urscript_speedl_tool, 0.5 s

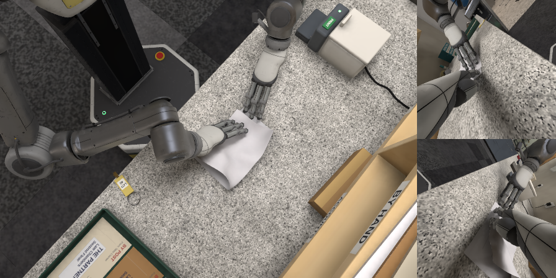R 5 947 178, 15 93 -34, 68 16 72, 40, tips 30 105 101, 29 156 103, 5 166 110, -19 156 105. L 171 960 386, 28 95 -12, 51 -4 86, 39, tips 30 -105 101, 29 -155 105, 5 -165 110, -19 -156 105. Camera 953, -1 97 23, 100 1 0

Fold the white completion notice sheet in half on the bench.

speedl(in_tool([-0.011, 0.002, 0.004, 0.01, 0.00, 0.02]), a=5) # right
rq_move(160) # right
set_thumb([0.000, 0.000, 0.000]) # right
set_index([-0.001, -0.001, 0.002]) # right
set_middle([0.000, 0.000, 0.000]) # right
set_ring([0.000, 0.000, 0.000]) # right
speedl(in_tool([0.000, 0.000, 0.000, 0.00, 0.00, 0.00]), a=5) # left
rq_move(167) # left
set_thumb([0.000, 0.000, 0.000]) # left
set_index([0.001, -0.001, -0.002]) # left
set_middle([0.000, 0.000, 0.000]) # left
set_ring([0.000, 0.000, 0.000]) # left
